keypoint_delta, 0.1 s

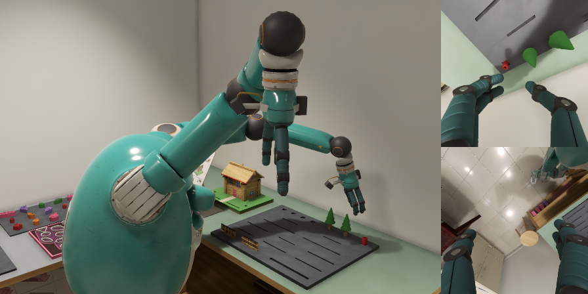R 100 264 748, 0 100 0, -1 0 100, 126, tips 0 -75 146, 12 74 147, -12 74 147. L 471 645 1447, 31 95 6, -9 -3 100, 36, tips 0 27 146, 12 -26 147, -12 -26 146. Base. Camera 789, 0 28 96, 100 0 0

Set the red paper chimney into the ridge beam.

R500500500 L517546482502499504509497496t500500500i500500500m500499500 B500500500
